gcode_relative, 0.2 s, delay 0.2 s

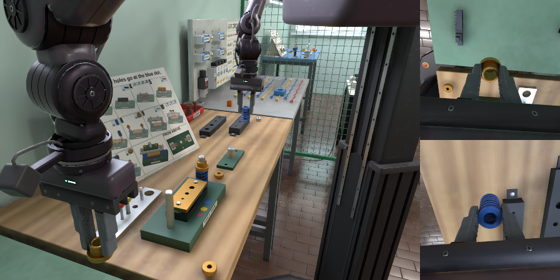R 100 -415 114, 0 0 -100, 85 -52 0, 30. L 509 236 147, 0 0 -100, 85 -52 0, 23. Base. Camera 422 571 427, -17 -90 -39, -98 19 0

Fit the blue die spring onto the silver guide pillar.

T1 G91 G1 X24.5 Y39.3 Z10.4 A0.0 B0.0 C0.0 S0.3
T2 G91 G1 X0.0 Y0.0 Z0.0 A0.0 B0.0 C0.0 S0.0
